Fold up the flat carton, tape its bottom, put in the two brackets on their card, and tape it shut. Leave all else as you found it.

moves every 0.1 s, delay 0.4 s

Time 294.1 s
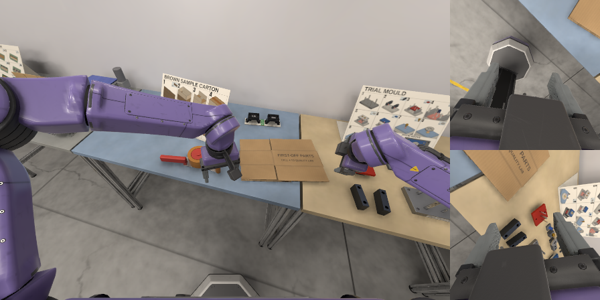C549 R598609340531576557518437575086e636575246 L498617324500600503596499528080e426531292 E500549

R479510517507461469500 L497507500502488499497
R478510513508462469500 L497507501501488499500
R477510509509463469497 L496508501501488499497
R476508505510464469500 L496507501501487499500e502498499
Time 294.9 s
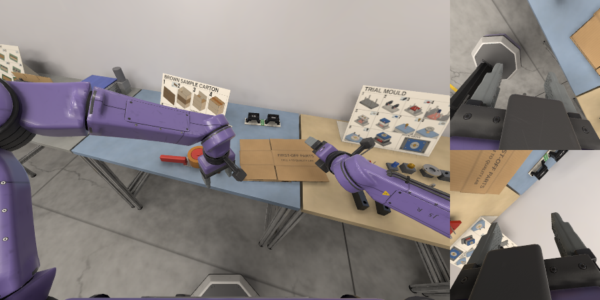C549 R584615354504548588414457528080e636577243 L496623325500600506583497556068e426531292 E500549

R476507506516467467500 L497507501502487499497
R477508510517467467500 L497507501501487499500
R478510511519467467496 L497508501501487499497
R478509510520468467500 L496508501501488499500
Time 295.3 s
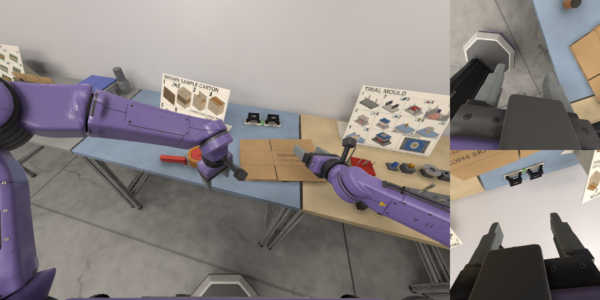C549 R575617354483538591401493485077e636576241 L495625325500600509574494567062e427531291 E500549

R477510509522468467500 L496508501502488499497
R477509509523468467500 L496507500502488499500
R477510509524468467497 L497507500502488499497
R478511509525468467500 L497507501502488498500
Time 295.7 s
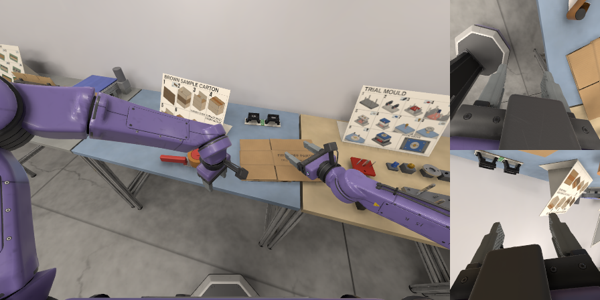C549 R567620357461530587421537452073e636579245 L494628325499599510562493578056e427531292 E500549

R479512508526468467500e492522519 L497507501501487498497
R479511508527468467500e490518523 L497507501501487498500
R479511508527468467497e488517526 L497507501502488499500
R479512507527467468500e486518527 L496507500502488499500
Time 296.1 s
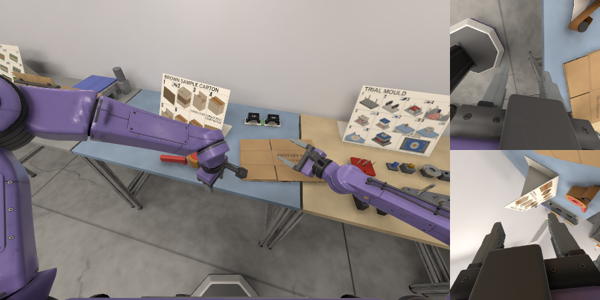C549 R558623360440527575465576445070e634586251 L493630325499599512550490586050e427531292 E500549

R480513507527467468500e485515528 L496507500502488498495
R481513507528466468500 L497507500501487498500
R481513508528465468497 L497507501502488498497
R481514508527464469500 L496507501502488498500
